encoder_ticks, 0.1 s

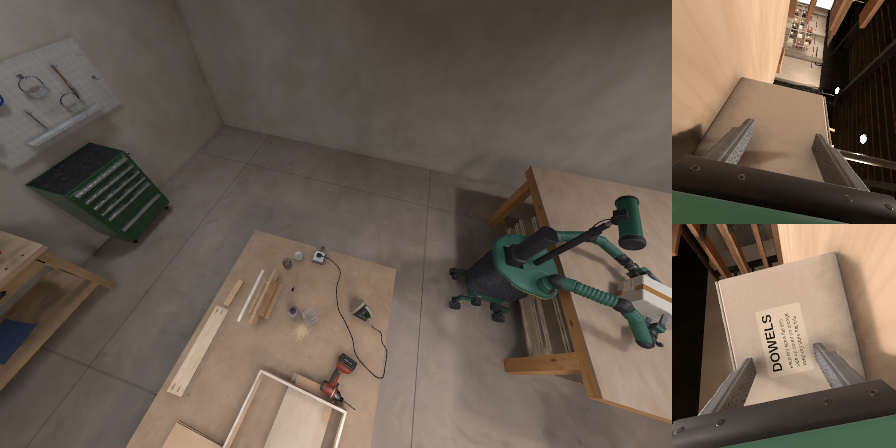R joints 28 59 -2 67 96 84 -37, 707 -263 104, 61 79 0, 0 0 -100, 80. L joints 19 75 45 49 66 43 -30, 807 -2 103, 57 -82 0, 0 0 100, 80. Torso joints 533. Base. Camera -1398 -1241 1682, -13 55 -83, 96 28 4
2368,2723,2025,2807,3143,3008,1633,80,2259,2903,2564,2600,2797,2536,1706,80,533,0,0,2048

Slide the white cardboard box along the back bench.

2363,2722,2027,2811,3145,3003,1629,80,2260,2899,2571,2615,2802,2527,1694,80,533,0,0,2048
